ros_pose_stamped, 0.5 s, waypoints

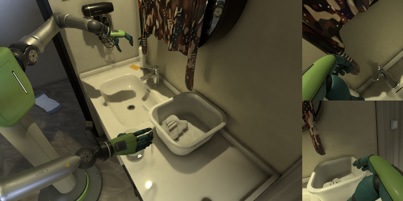R 697 -75 1074, 20 79 -58, 93 2 36, 96, tips 15 -12 123, 21 105 125, 4 107 126, -13 107 122, -28 104 102. L 513 512 1169, 24 24 -94, -81 -48 -33, 68, tips 15 -6 125, 21 -88 126, 4 -88 125, -12 -89 122, -27 -89 109. Camera 827 -497 1653, -12 73 -67, 99 14 -2
right_pose: {position: {x: 0.6968, y: -0.0747, z: 1.0736}, orientation: {x: -0.560, y: -0.688, z: -0.419, w: 0.192}}
right_gripper: {position: 0.0960}
right_thumb: {thumb_x: 0.0151, thumb_y: -0.0123, thumb_z: 0.1230}
right_index: {index_x: 0.0210, index_y: 0.1047, index_z: 0.1246}
right_middle: {middle_x: 0.0041, middle_y: 0.1065, middle_z: 0.1257}
right_ring: {ring_x: -0.0125, ring_y: 0.1069, ring_z: 0.1216}
right_little: {little_x: -0.0280, little_y: 0.1045, little_z: 0.1019}
left_pose: {position: {x: 0.5128, y: 0.5124, z: 1.1688}, orientation: {x: -0.860, y: 0.481, z: -0.047, w: 0.165}}
left_gripper: {position: 0.0678}
left_thumb: {thumb_x: 0.0150, thumb_y: -0.0056, thumb_z: 0.1248}
left_index: {index_x: 0.0210, index_y: -0.0885, index_z: 0.1257}
left_middle: {middle_x: 0.0041, middle_y: -0.0883, middle_z: 0.1254}
left_ring: {ring_x: -0.0124, ring_y: -0.0891, ring_z: 0.1216}
left_little: {little_x: -0.0267, little_y: -0.0890, little_z: 0.1092}

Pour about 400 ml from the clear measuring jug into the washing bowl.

right_pose: {position: {x: 0.6731, y: -0.1369, z: 1.0122}, orientation: {x: -0.544, y: -0.626, z: -0.436, w: 0.351}}
right_thumb: {thumb_x: 0.0155, thumb_y: -0.0126, thumb_z: 0.1234}
right_index: {index_x: 0.0209, index_y: 0.1054, index_z: 0.1247}
right_middle: {middle_x: 0.0041, middle_y: 0.1067, middle_z: 0.1256}
right_ring: {ring_x: -0.0125, ring_y: 0.1065, ring_z: 0.1220}
right_little: {little_x: -0.0279, little_y: 0.1049, little_z: 0.1026}
left_pose: {position: {x: 0.5127, y: 0.5124, z: 1.1689}, orientation: {x: -0.860, y: 0.481, z: -0.046, w: 0.166}}
left_gripper: {position: 0.0681}
left_thumb: {thumb_x: 0.0151, thumb_y: -0.0048, thumb_z: 0.1250}
left_index: {index_x: 0.0210, index_y: -0.0887, index_z: 0.1257}
left_ring: {ring_x: -0.0125, ring_y: -0.0890, ring_z: 0.1216}
left_little: {little_x: -0.0271, little_y: -0.0909, little_z: 0.1091}
